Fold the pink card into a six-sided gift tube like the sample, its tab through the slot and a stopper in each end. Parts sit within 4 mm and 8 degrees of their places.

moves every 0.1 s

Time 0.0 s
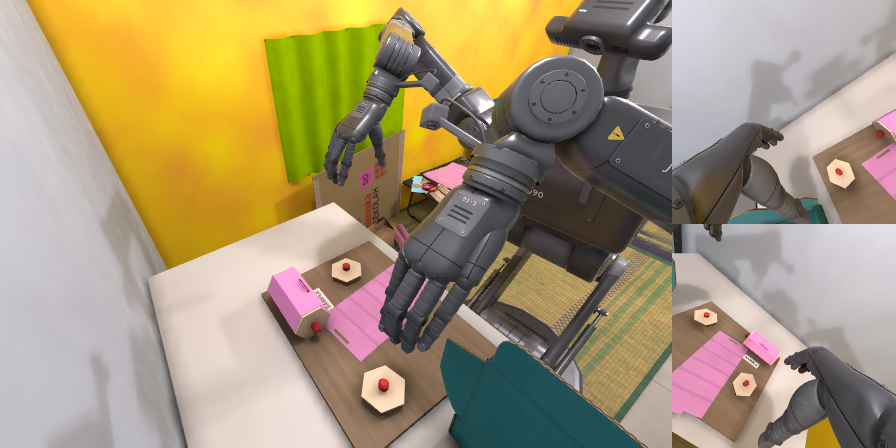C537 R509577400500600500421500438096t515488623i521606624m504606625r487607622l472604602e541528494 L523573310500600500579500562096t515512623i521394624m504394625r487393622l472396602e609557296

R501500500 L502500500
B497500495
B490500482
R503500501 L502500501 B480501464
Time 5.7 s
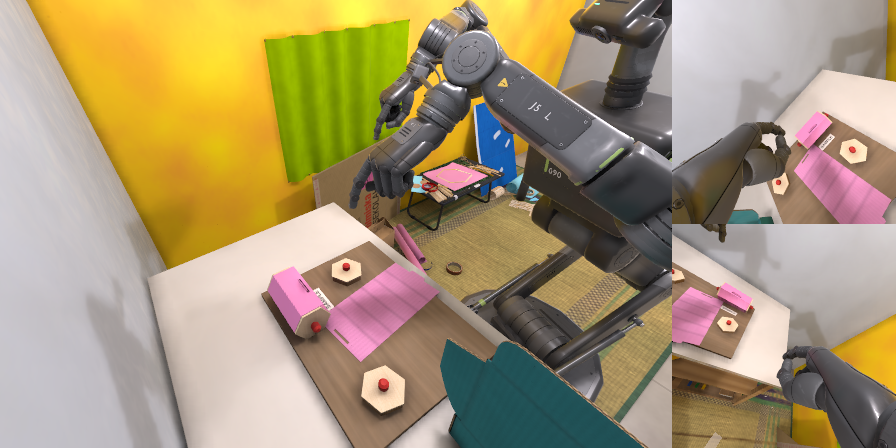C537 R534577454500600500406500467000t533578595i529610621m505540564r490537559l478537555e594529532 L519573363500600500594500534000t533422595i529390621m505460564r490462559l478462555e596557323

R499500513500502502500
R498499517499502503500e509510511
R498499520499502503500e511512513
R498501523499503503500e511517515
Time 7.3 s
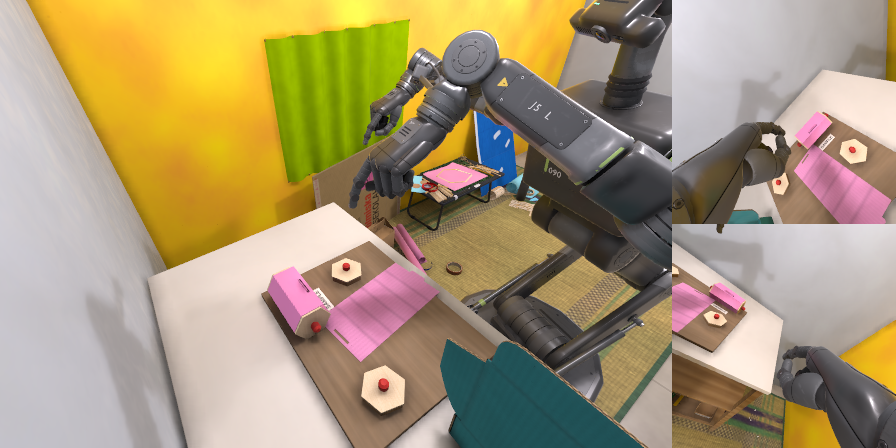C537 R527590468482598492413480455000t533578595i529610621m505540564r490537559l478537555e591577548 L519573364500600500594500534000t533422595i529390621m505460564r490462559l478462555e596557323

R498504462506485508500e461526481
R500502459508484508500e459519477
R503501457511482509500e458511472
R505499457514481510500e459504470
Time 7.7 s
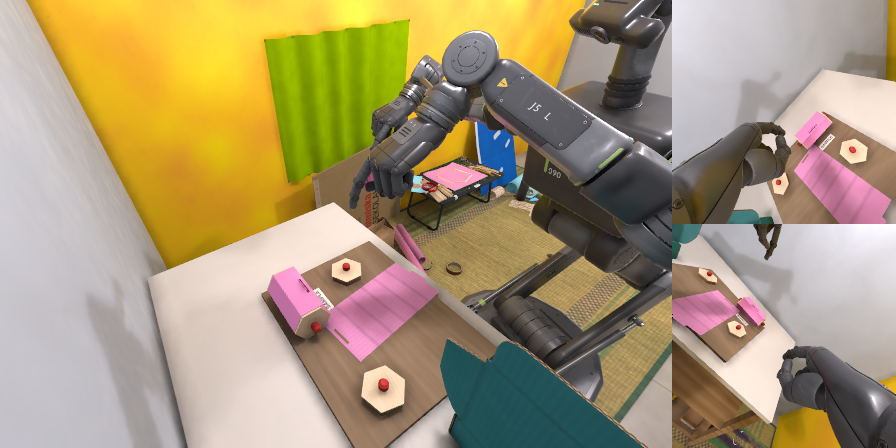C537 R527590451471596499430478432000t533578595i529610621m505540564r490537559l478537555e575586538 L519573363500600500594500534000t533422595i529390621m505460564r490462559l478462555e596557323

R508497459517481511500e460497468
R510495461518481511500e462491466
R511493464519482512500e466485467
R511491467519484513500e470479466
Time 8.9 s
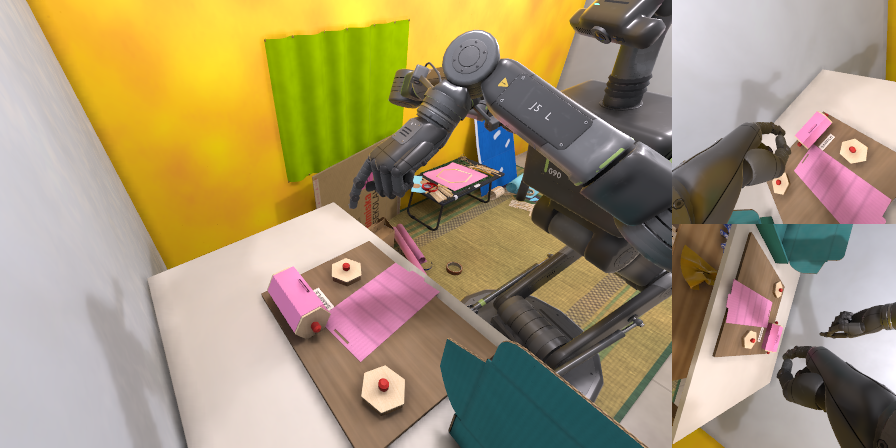C537 R536579423423558527477514404000t533578595i529610621m505540564r490537559l478537555e549565503 L519573363500600500594500534000t533422595i529390621m505460564r490462559l478462555e596557323

R503497496504498504500
R502499498502499502500
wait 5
R502501500
hold
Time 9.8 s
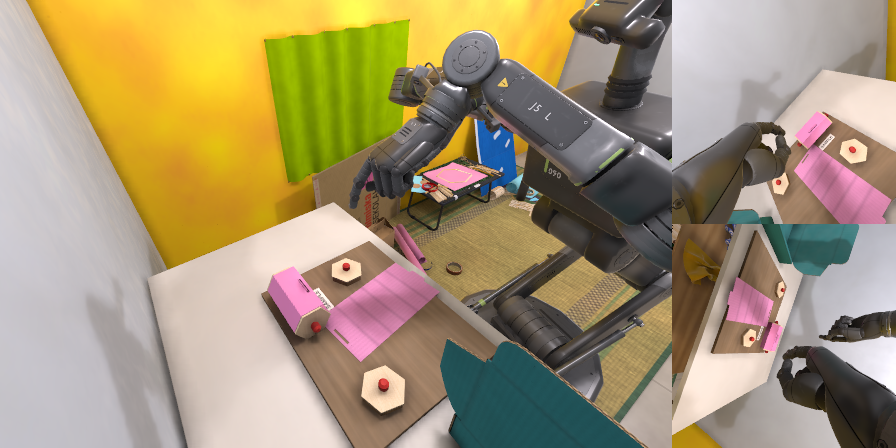C537 R536578422421555527478516404000t533578595i529610621m505540564r490537559l478537555e549563501 L519573363500600500594500534000t533422595i529390621m505460564r490462559l478462555e596557323

hold
R502502498 L502502499
R505511492500500499500 L507511497502501501500
R510521483501501498500 L512523495504503502500
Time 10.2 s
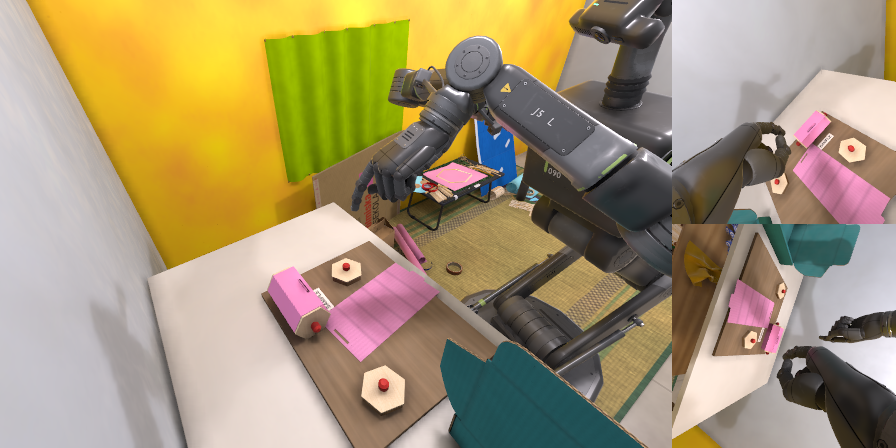C537 R538581420422556527478517404000t533578595i529610621m505540564r490537559l478537555e548564499 L521575363499600501595500533000t533422595i529390621m505460564r490462559l478462555e597559321

R516531472501502498500e488503460 L519535490507504503500
R521537463502503498500e487494452 L523543487510506504500
R524541460501502498500e492486447 L527549485513508505500
R526543461e496485445 L529551485515509505500
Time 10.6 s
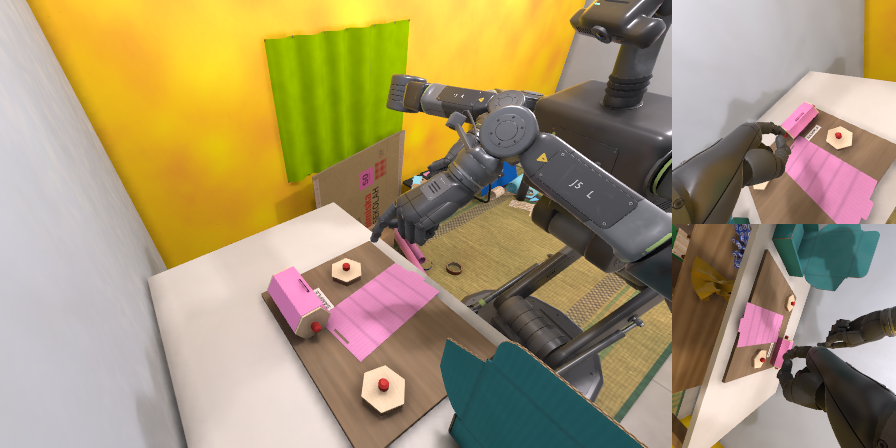C537 R547596406424558531476519405000t533578595i529610621m505540564r490537559l478537555e544562481 L530593359493598516597503524000t533422595i529390621m505460564r490462559l478462555e607574307

R526548465499499500500e498497446 L530552485516509505500
R525551470499498502500e499512447 L530552486516509505500
R521553477498497503500e499525457 L530552487515509505500
R517552483498497503500e500531466 L529553488514509505500
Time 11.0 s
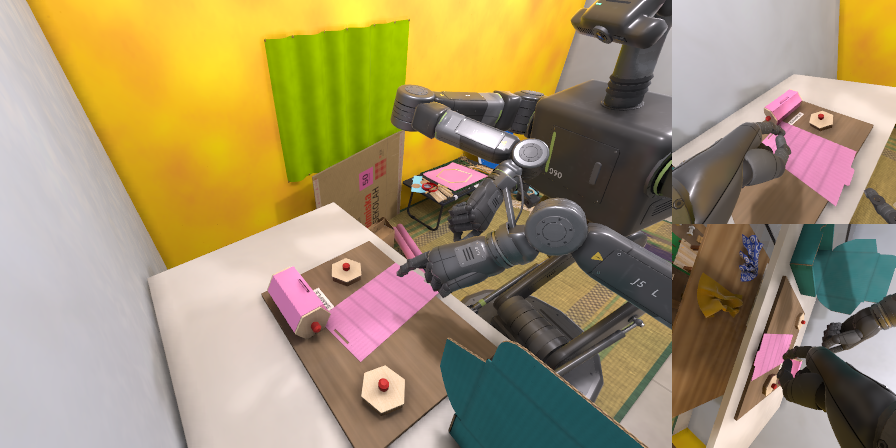C537 R556617395422556528478517404000t533578595i529610621m505540564r490537559l478537555e545566459 L542614354489592538599507512000t533422595i529390621m505460564r490462559l478462555e630591294

R507544491e500527482 L525551491513508504500
R499534497e499519495 L520548495511506503500
R496519501 L513540501
R498507502 L506530505503502500500
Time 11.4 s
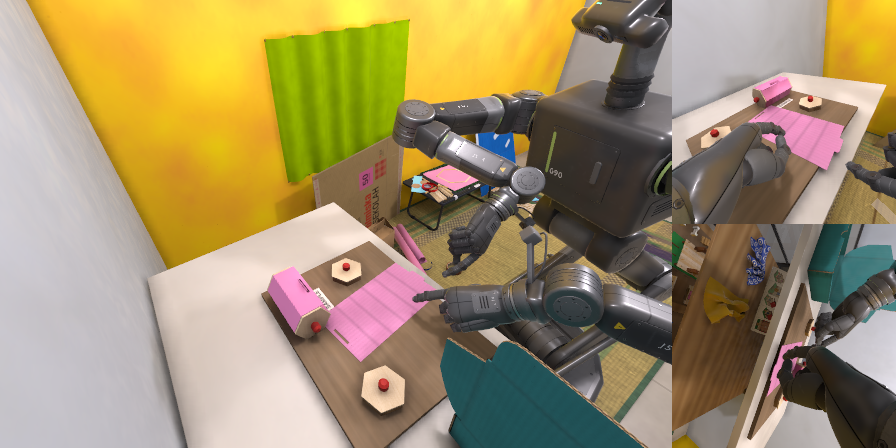C537 R557628393421555527478516404000t533578595i529610621m505540564r490537559l478537555e545574455 L550632354488586549599510506000t533422595i529390621m505460564r490462559l478462555e647599291

L502516505501501500500
L500506503
hold
hold
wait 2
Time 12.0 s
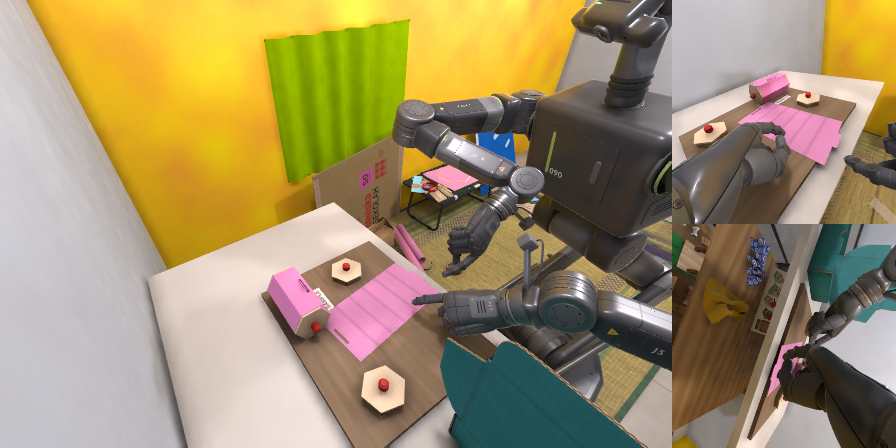C537 R556628393421555527478516404000t533578595i529610621m505540564r490537559l478537555e545574455 L550635354488586550599510506000t533422595i529390621m505460564r490462559l478462555e647601291

hold
hold
R500501502 L501501502
hold
R500501501
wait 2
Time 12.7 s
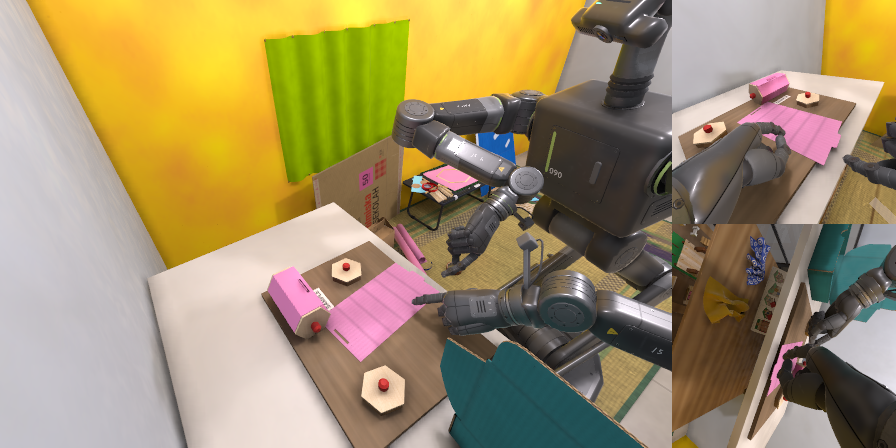C537 R556628393421555527478516404000t533578595i529610621m505540564r490537559l478537555e545574455 L550635355488586550599510506000t533422595i529390621m505460564r490462559l478462555e647601291

R498506500 L500506502
R495512499 L499512503
R493515499 L499516504
R494513499 L500515504
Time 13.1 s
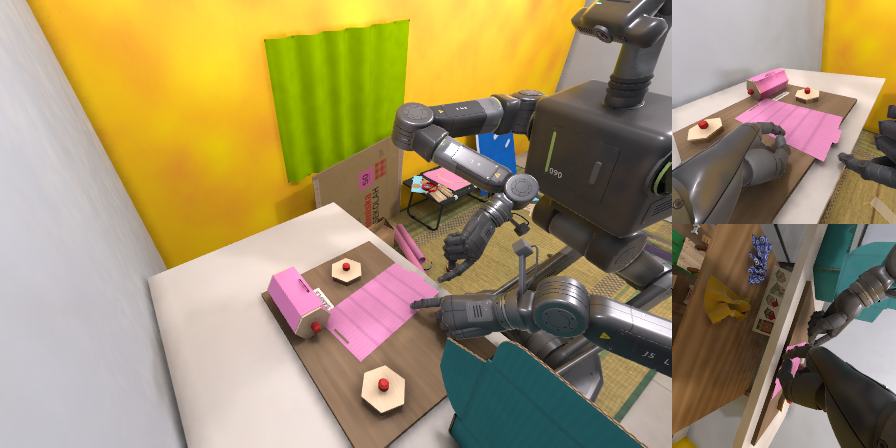C537 R554632392421555527478516404000t533578595i529610621m505540564r490537559l478537555e545577455 L549640355488586550599510506000t533422595i529390621m505460564r490462559l478462555e647603292

R497509499 L500514502
L501513501
L501509501
R500500501
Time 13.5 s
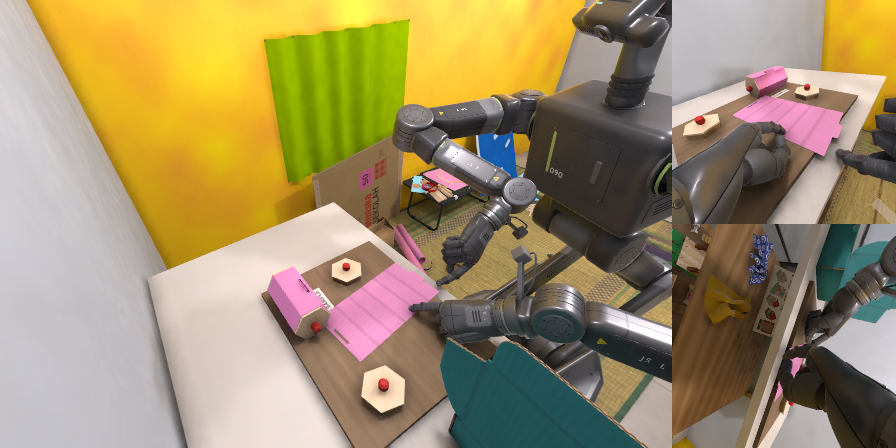C537 R554634392421555527478516404000t533578595i529610621m505540564r490537559l478537555e545578455 L549643355487585550599512506000t533422595i531388620m505460564r490462559l478462555e647605292

Li497502501
Li496503501
hold
R498503499 Li496503502
R495508497 Li495504502l501500499
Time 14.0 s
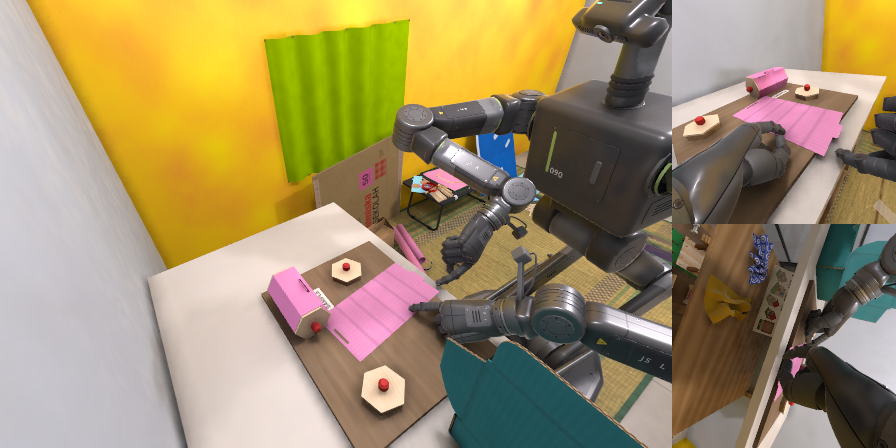C537 R553634392421555527478516404000t533578595i529610621m505540564r490537559l478537555e545578456 L549643356486585550599513506000t533422595i531389620m505460564r490462559l478462555e647605292

R492507495
R490500494
R490491493 Li495504502
R492485494e500485500 Li495504502
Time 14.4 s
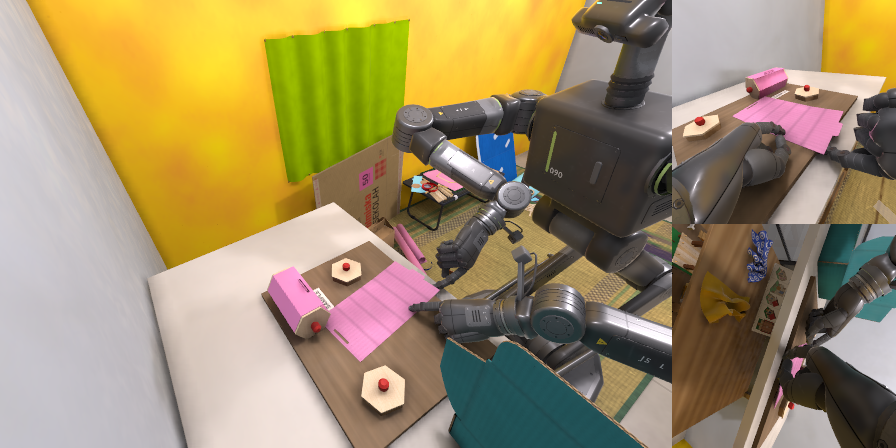C537 R550634389421555527478516404000t533578595i529609621m505540564r490537559l478537555e545578456 L549642356486585550599513506000t533422595i530389621m505460564r490462559l478462554e647605292

R491479493 Li495505502
R488476491i499501500 Li495504501
R483476488
R480478485i499502499 Li495506502
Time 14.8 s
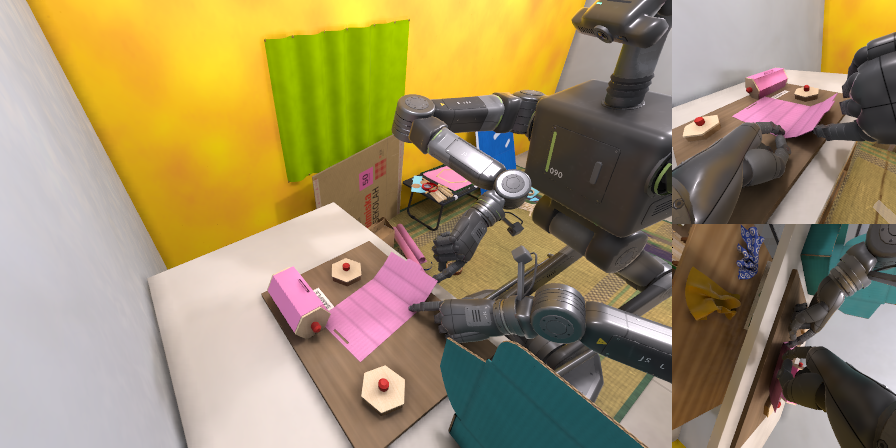C537 R545625384421555527479516404000t533578595i529609622m505540564r490537559l478537555e545571456 L549642356486585550599513505000t533422595i529389621m505460564r490462559l479462554e647605292

R478481483i499502499
R476486482
R476494481
R476501481e501499493 Li495506502
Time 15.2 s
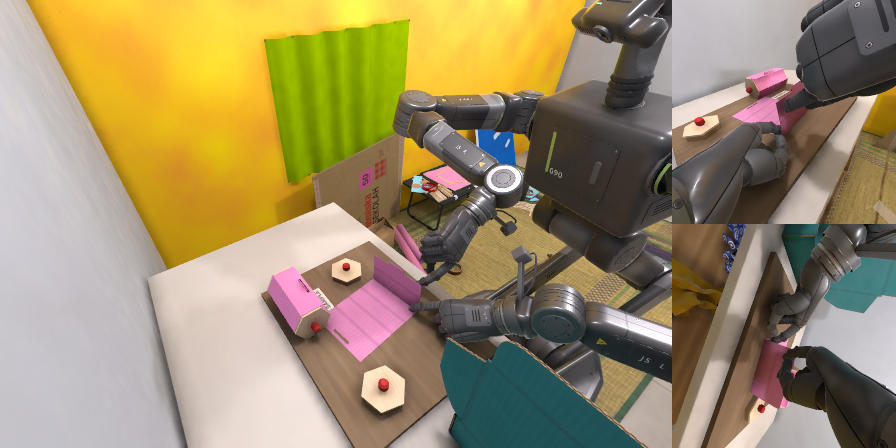C537 R536619376421555527478517404000t533578595i529610621m505540564r490537559l478537555e545569455 L549642356486585550599513505000t533422595i529389621m505460564r490462559l479462554e647605292

R480509485e501502492
R486514490 Li495508503e497497500
R492517495
R497515499 Li496509504
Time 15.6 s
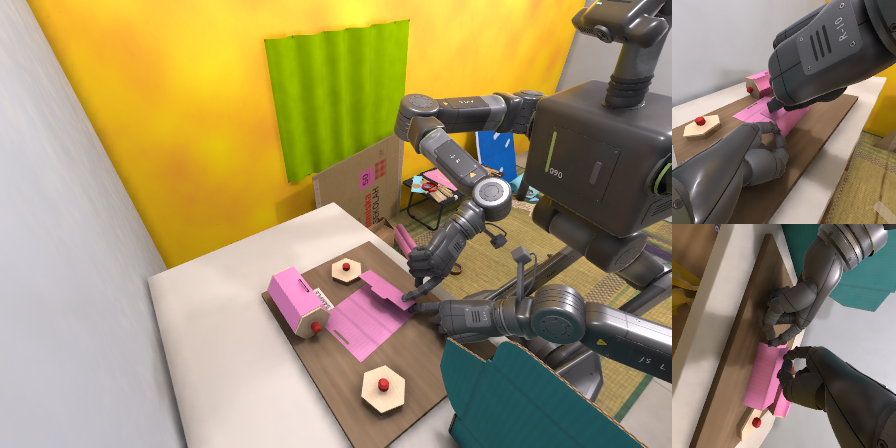C537 R530623371421555527478516404000t533578595i527610622m505540564r490537559l478537555e546570452 L549642355486585551599513506000t533422595i528387620m505460564r490462559l479462554e647604292

R502508503 Li497510504
R505496505 Li497511504
R510488509i502501499 Li497510503
R518486515 L502506502499500497500i497510503
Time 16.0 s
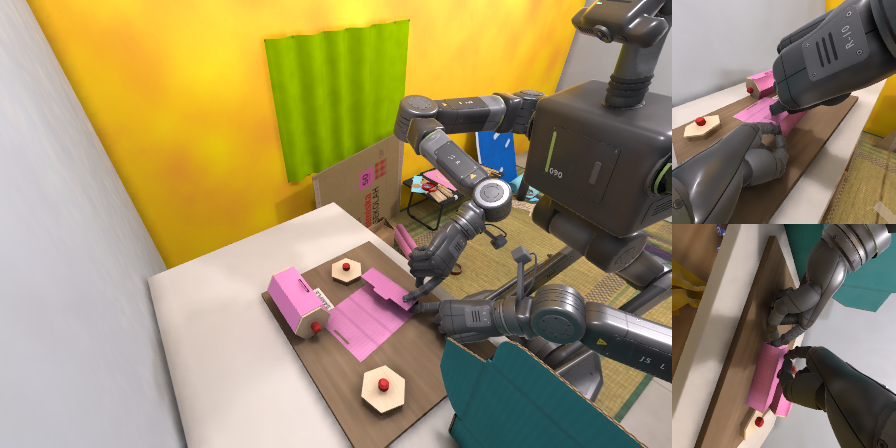C537 R532622372421555527478516404000t533578595i527611621m505540564r490537559l478537555e545570453 L549642355486585550599513506000t533422595i528388621m505460564r490462559l479462554e647604292

R524491520i503500500 Li497510503
R527499522 Li497511503
R523506520
R518510515i499499501e499501502 Li498511504
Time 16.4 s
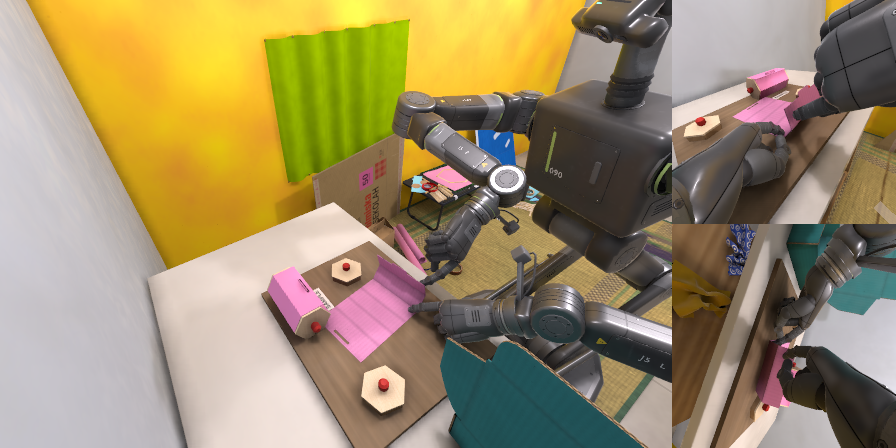C537 R541621381421555527479516404000t533578595i530611621m505540564r490537559l478537555e545570456 L548642355486585550599513506000t533422595i528389621m505460564r490462559l478462554e647604292

R511509509 Li497511504
R505504504500500500500
hold
hold
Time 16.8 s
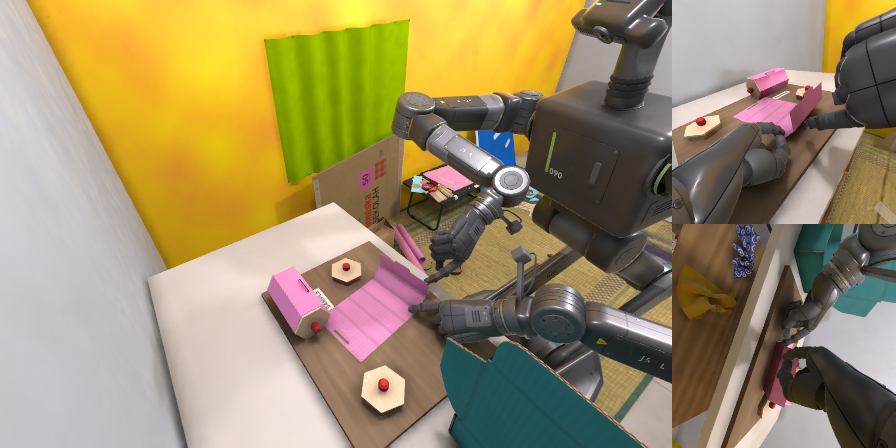C537 R544623383421555527479516404000t533578595i529610622m505540564r490537559l478537555e545570456 L548642355485585550599513506000t533422595i529389621m505460564r490462559l479462554e647605292

R499508501 L502500501499500497500i497512503
R498514500500499500500 L500495500
R498518500 L493493495
R498516499 L485495489i498507502
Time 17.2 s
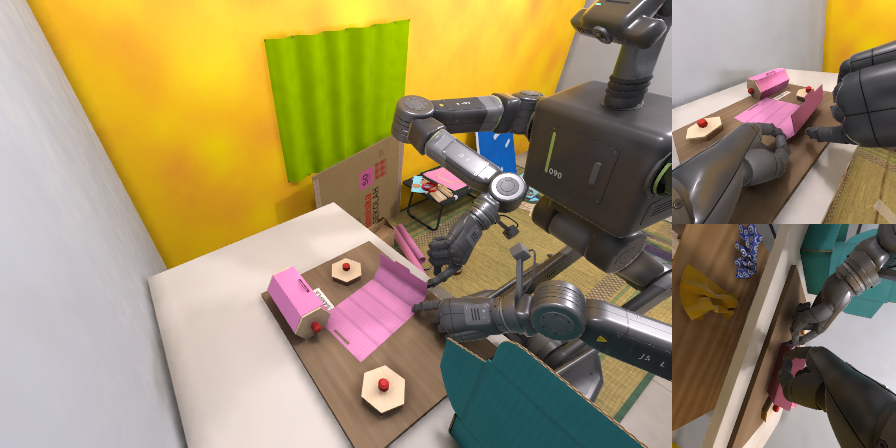C537 R543627383421555526479516403000t533578595i529610622m505540564r490537559l478537555e544573456 L548640354487586550599511506000t533422595i527399624m505460564r490462559l479462554e646604292

R496516497 L481499485500499499500i499505501
R493513495 L482504486i502493498
R491510493 L489509492i502489497
R489507492 L497513497i502489497
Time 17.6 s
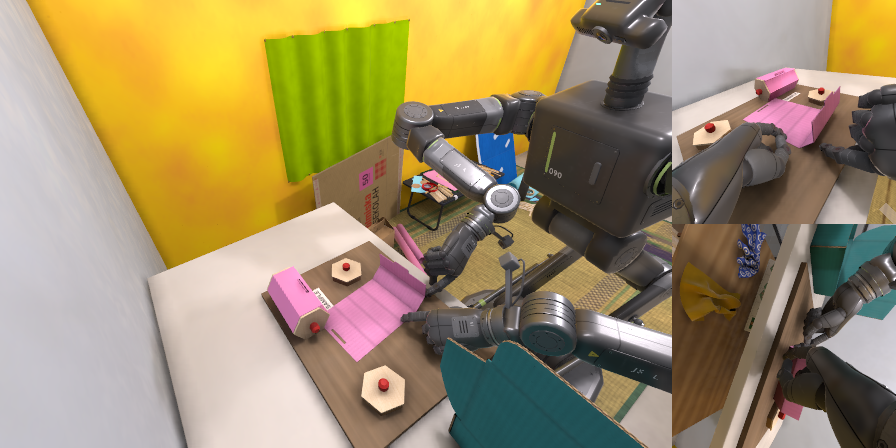C537 R540632380421555526479516404000t533578595i529610622m505540564r490537559l478537555e545576455 L541641349487586550599511507000t533422595i529396623m505460564r490462559l478462554e643604293

R490504493 L501511500i500493498
R492502495i501501499 Li499496499
R493502495e501496496 Li497499500
R492502495i501501499
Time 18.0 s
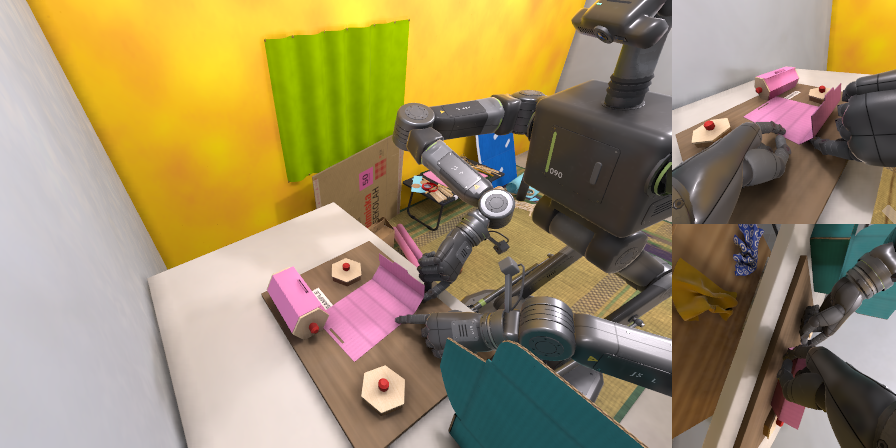C537 R537633377421556526480516403000t533578595i528609622m505540564r490537559l478537555e545576454 L541643348486585550599512507000t533422595i531388620m505460564r490462559l479462554e643604293

R493502496 Li496501500l500500501
R494501496 Li496501501
R495499497i502502499 Li495502501
R495497498
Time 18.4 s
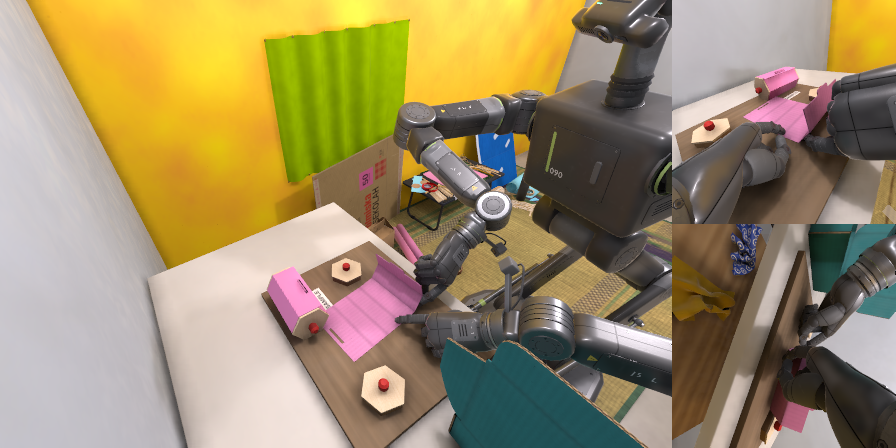C537 R535633375421556526480516403000t533578595i529607622m505540564r490537559l478537555e545576453 L541643349486585550599512507000t533422595i531388620m505460564r490462559l478462555e643604293

R496493499
R496489498 Li495503501
R493487495i498504499
R490487492 Li495504502
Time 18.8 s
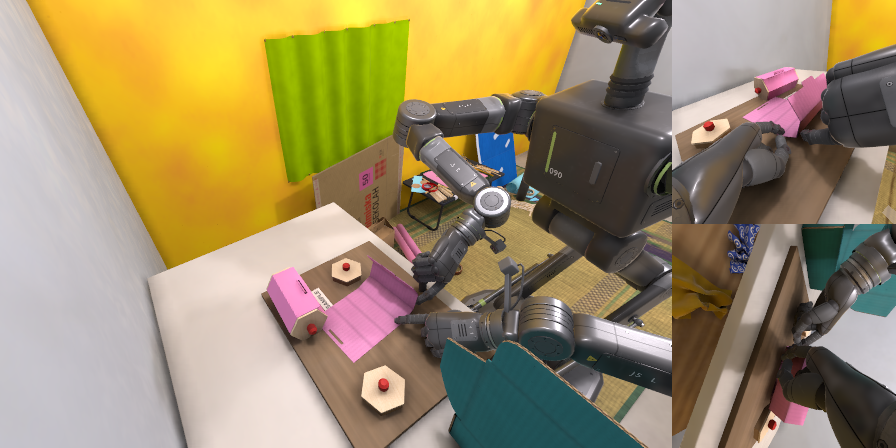C537 R533629374421556526480516403000t533578595i531608622m505540564r490537559l478537555e545574453 L541643348486585550599512507000t533422595i529387620m505460564r490462559l478462555e643604293

R488490491i497504499
R487494491i498505499
R488499492i499506498 Li498508503
R490503494i501508497
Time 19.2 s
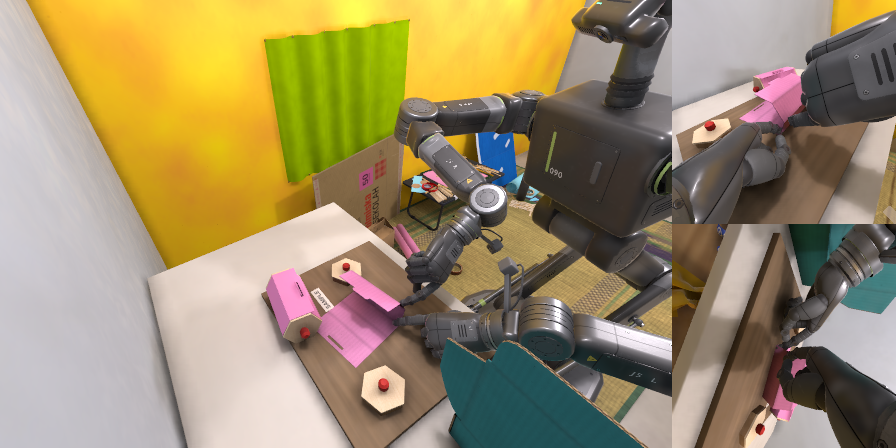C537 R529626370421556525480516403000t533578595i527608622m505540564r490537559l478537555e546573452 L541643348486585550599512507000t533422595i527384619m505460564r490462559l478462555e643604293

R493504496 Li499510504
R498501499i501505498 Li499511504
R505501505
R511503510i501503499e499497504 Li500512505
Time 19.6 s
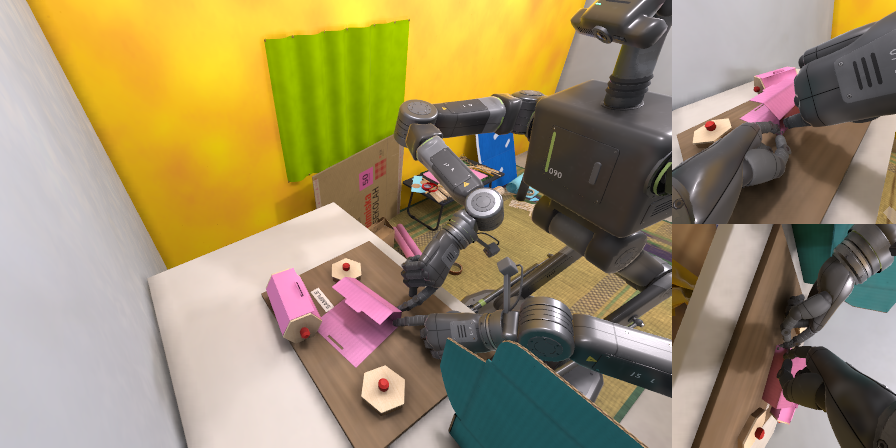C537 R528627369421556526480516403000t533578595i529612621m505540564r490537559l478537555e546573451 L540643348486585550599512508000t533422595i527385619m505460564r490462559l478462555e643604293

R516509513e499500504 Li500513505
R516514513 L503504503i499514505
R507516507i499499500 L502499502i499514505
R498513500i499497501 L501494501i498514505
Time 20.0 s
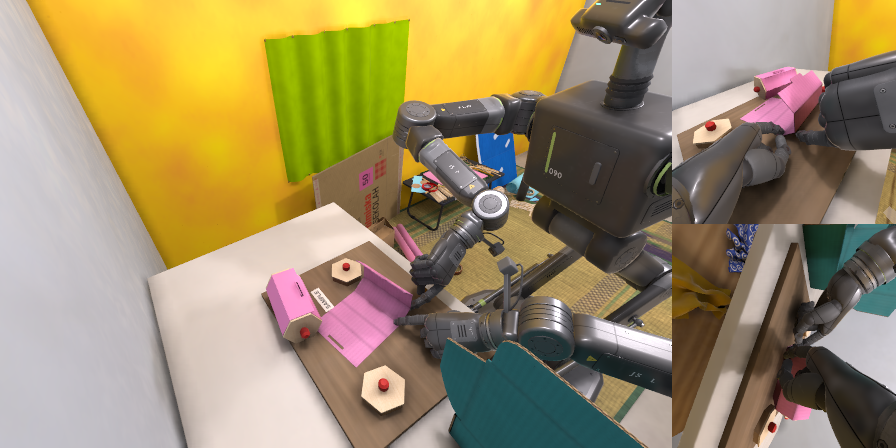C537 R532631373421555526480516403000t533578595i529613620m505540564r490537559l478537555e545575453 L540642348486585550599512508000t533422595i529390621m505460564r490462559l478462555e643604293

R496507497i500497501 L494493495i498512504
Ri500498501 L487494489i499510502
L483497487i500502500
Ri500499500 L484501489i501494498e489497503
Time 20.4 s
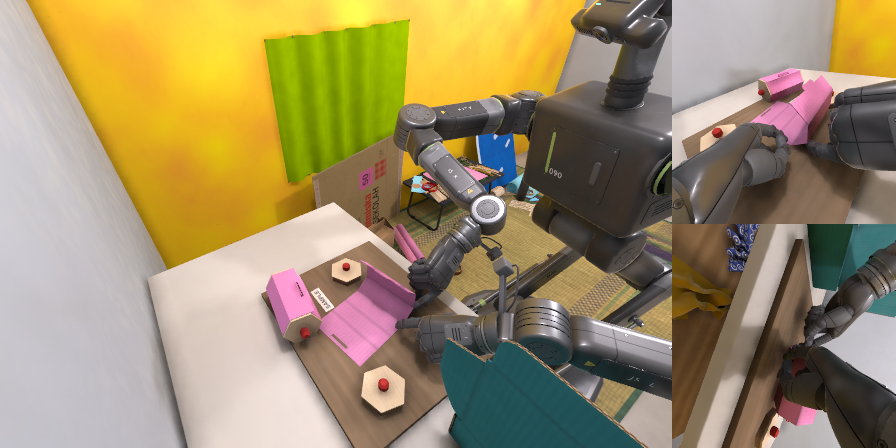C537 R531633372421556526480516403000t533578595i528610621m505540564r490537559l478537555e545576452 L536640344487586550599510507000t533422595i527403625m505460564r490462559l478462555e640603293

Ri501499500 L490502493i501490497
Li501490497
hold
hold
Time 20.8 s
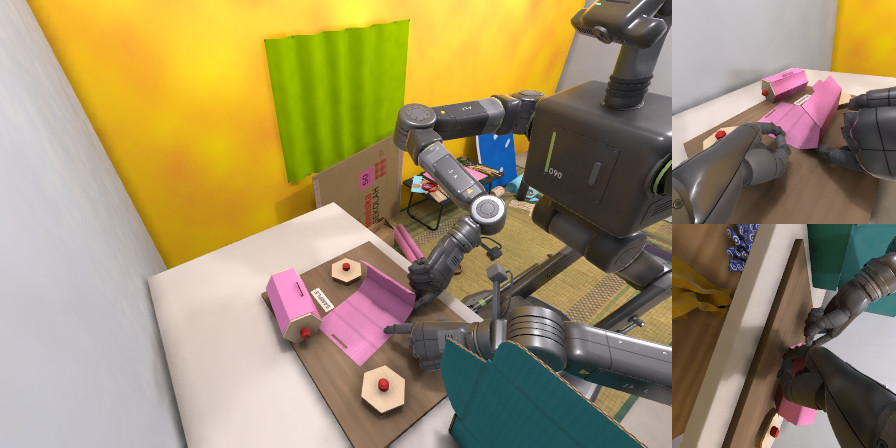C537 R531633372421556526480516403000t533578595i528610621m505540564r490537559l478537555e545576452 L534640342487586550599510507000t533422595i529391622m505460564r490462559l478462555e638603294

hold
R498502500500498500500 L499503499500499500500
R495502500500497500500i501498501 L497507497500497500500
R494502499 L497510498
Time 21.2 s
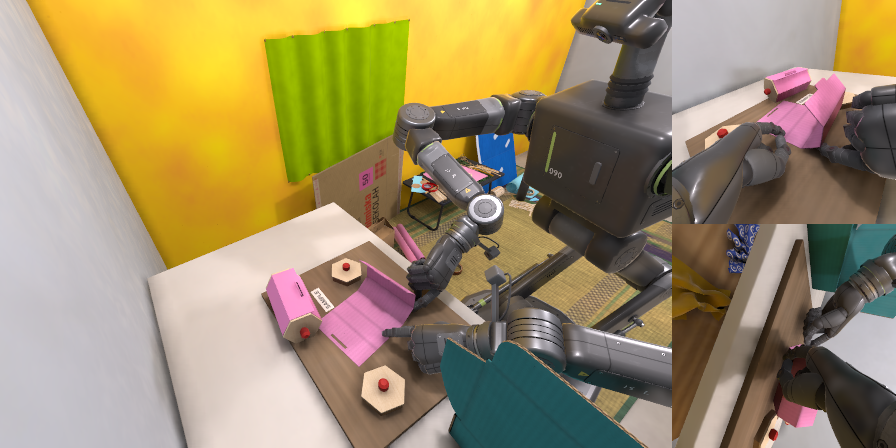C537 R530633372420556523482516403000t533578595i528609622m505540564r490537559l478537555e545576453 L533641341486586550599510510000t533422595i529390621m505460564r490462559l478462555e638603294

R494502498501499500500i501500500 L499511500
R495503497
R493503496 L501507501
R492503495i502503499
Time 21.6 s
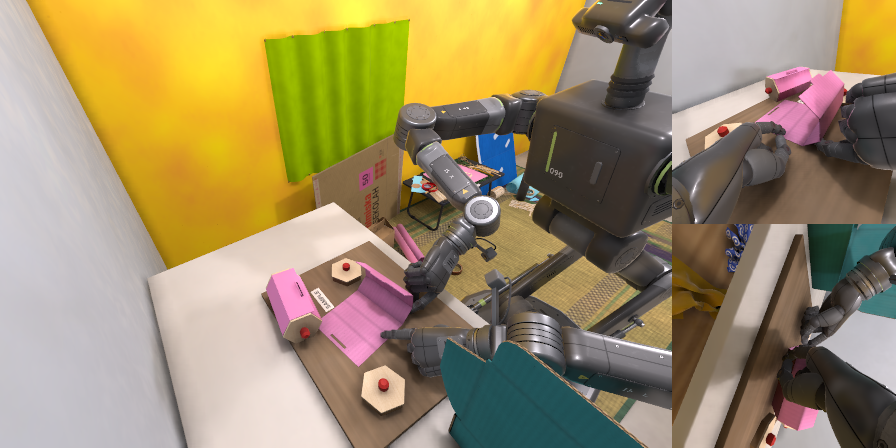C537 R528633370420556523483516403000t533578595i528607622m505540564r490537559l478537555e545576453 L533643340484585550599512510000t533422595i531389621m505460564r490462559l478462555e638604294

R491502495 L500505501499500498500i497502501
R492502495i503504499 Li496502501
R493502495i503505498
R494501497 Li495502501
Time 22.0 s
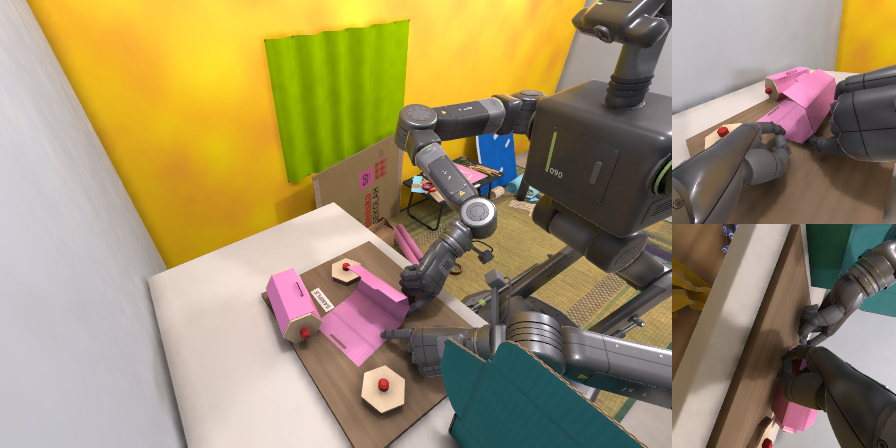C537 R526633368420556523483516403000t533578595i529606623m505540564r490537559l478537555e546577451 L532642341484585549599512510000t533422595i530389621m505460564r490462559l478462555e638604294

R495499498
R495495498i502508497 Li495503501
R495490497i501508497 L501506501
R493487494e502489494
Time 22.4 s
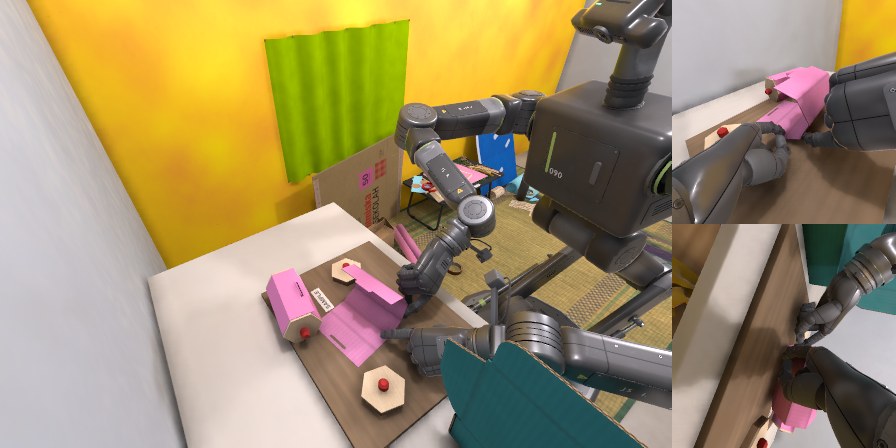C537 R524630367420556523483517403000t533578595i532611621m505540564r490537559l478537555e546576451 L532642341484585550599513510000t533422595i530389621m505460564r490462559l478462555e638604294

R491486491i499505498 Li495503501
R489490490i498504499 Li495504502
R488495491i497503499
R490499492i497502499
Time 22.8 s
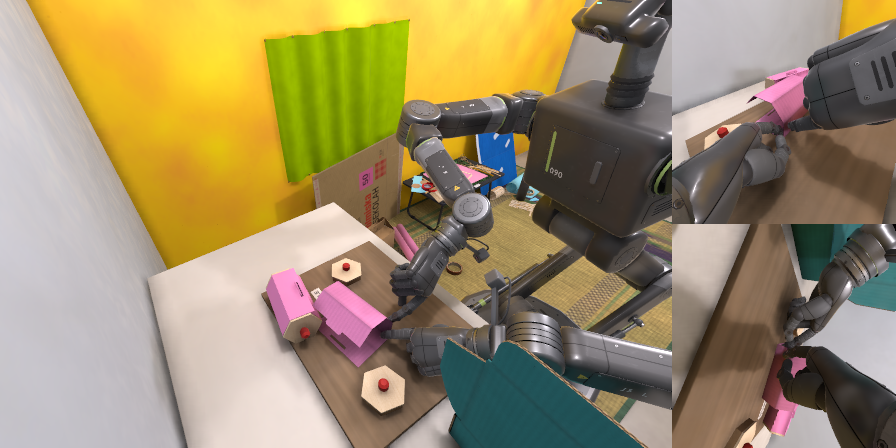C537 R520627362420556524483517403000t533578595i531613620m505540564r490537559l478537555e547573448 L532642341484585550599513510000t533422595i530389621m505460564r490462559l478462555e639604294

R492501493i497503499
R494501496i497501500 Li495505502
R497501499i497501500 Li495505502
R505502506i497501499 Li495506502
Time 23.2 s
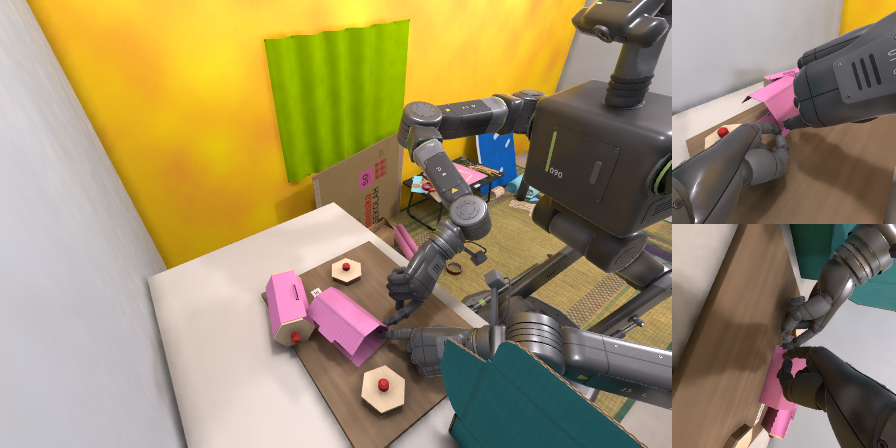C537 R519627361420556523484517403000t533578595i529611621m505540564r490537559l478537555e547573447 L532642340484585550599513510000t533422595i529389621m505460564r490462559l478462555e638604294

R512505513i497501499
R515511515
R513515513 Li495506502
R508512507i501498501e499502502
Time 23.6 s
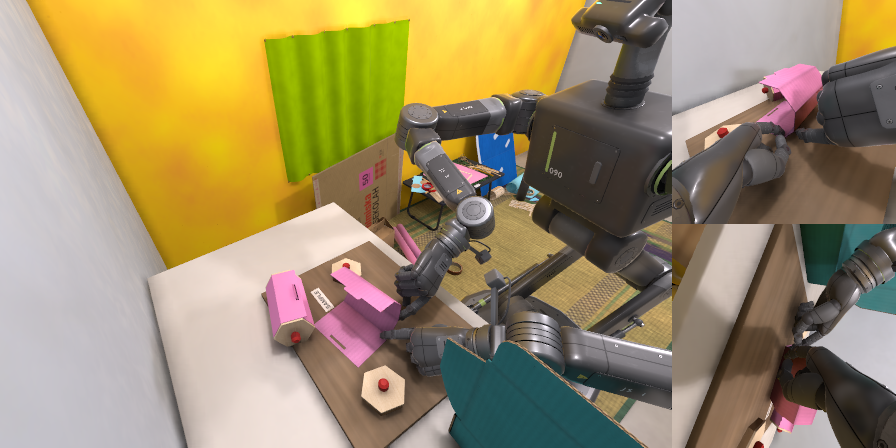C537 R524631366420556523483516403000t533578595i527612620m505540564r490537559l478537555e546575450 L532642341484585550599513510000t533422595i529389621m505460564r490462559l478462555e638604294

Ri502498501
R501501501 Li495507502
hold
hold
R510495505
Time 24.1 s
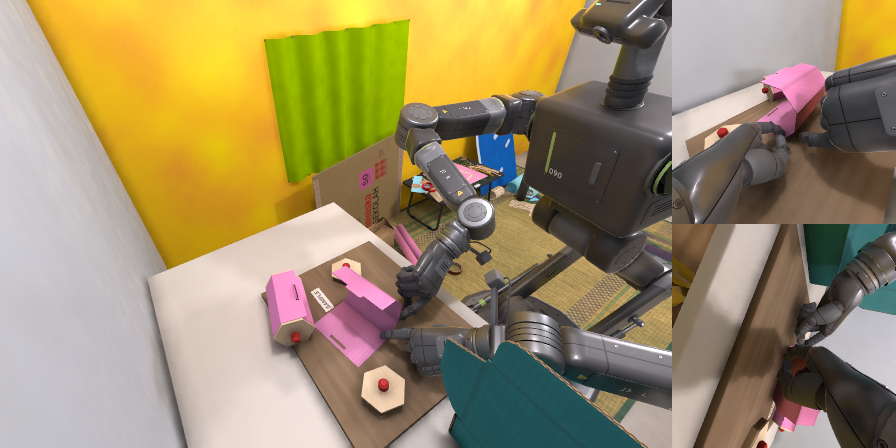C537 R524631366420555524483516403000t533578595i529610621m505540564r490537559l478537555e546575450 L532642341484585550599513510000t533422595i529389621m505460564r490462559l478462555e638604294

R519487507 L502505501i495508503
R520474505 L503498502
R515464500 L504490505
R509459495e504473496 L506485509
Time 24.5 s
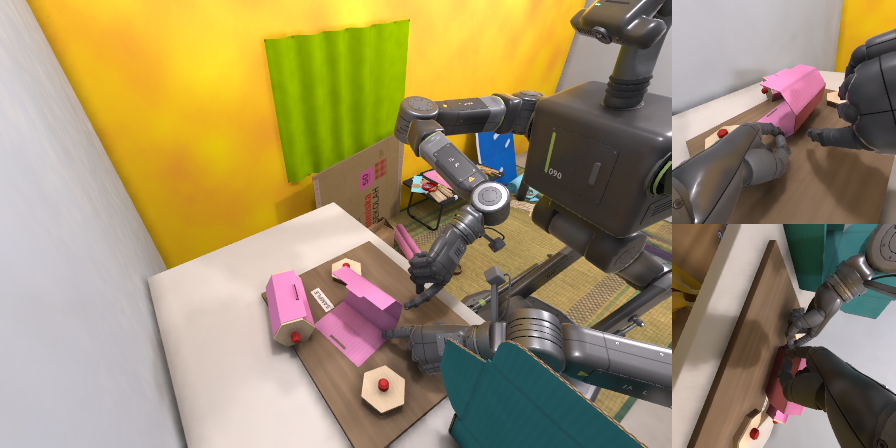C537 R531622368420555523483516403000t533578595i529610621m505540564r490537559l478537555e546570451 L533641341485586549599511510000t533422595i525394623m505460564r490462559l478462555e638603294

R505460493 L508484513i500502501
R503467494 L508491511i504496499
R504475497 L507500508i505494498
R503487499 L505507505
